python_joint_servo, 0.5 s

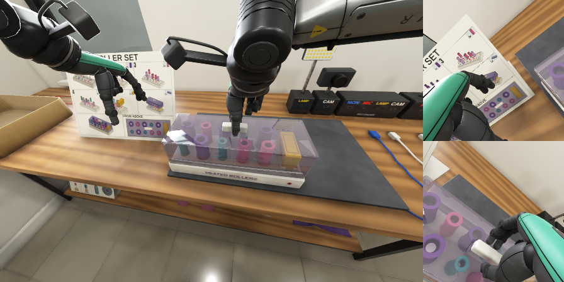R joints 138 26 -98 112 -100 80 -94, 508 23 148, -1 1 -100, 100 4 -1, 28, tips 15 25 124, 24 69 125, 6 68 125, -10 40 62, -21 40 56. L joints 123 81 -76 124 82 -85 42, 503 293 188, 1 1 -100, -100 1 -1, 96, tips 15 8 124, 24 -103 125, 6 -103 125, -10 -40 66, -21 -39 60. Torso joints 108. Base. Camera 230 18 357, 71 17 -69, 18 -98 -6
right.servo_j([2.416, 0.446, -1.712, 1.956, -1.738, 1.403, -1.636])
right.gripper.move(0.028)
right.move_thumb(0.015, 0.025, 0.124)
right.move_index(0.024, 0.069, 0.125)
right.move_middle(0.006, 0.068, 0.125)
right.move_ring(-0.010, 0.040, 0.062)
right.move_little(-0.021, 0.040, 0.056)
left.servo_j([2.149, 1.421, -1.324, 2.161, 1.439, -1.475, 0.725])
left.gripper.move(0.096)
left.move_thumb(0.015, 0.008, 0.124)
left.move_index(0.024, -0.103, 0.125)
left.move_middle(0.006, -0.103, 0.125)
left.move_ring(-0.010, -0.040, 0.066)
left.move_little(-0.021, -0.039, 0.060)
torso.move(0.108)
base.move(0.000, 0.000, 0.000)

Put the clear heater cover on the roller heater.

right.servo_j([2.494, 0.567, -1.625, 1.977, -1.624, 1.484, -1.752])
right.gripper.move(0.029)
right.move_ring(-0.010, 0.040, 0.065)
right.move_little(-0.022, 0.040, 0.059)
left.move_index(0.024, -0.102, 0.125)
left.move_ring(-0.010, -0.040, 0.065)
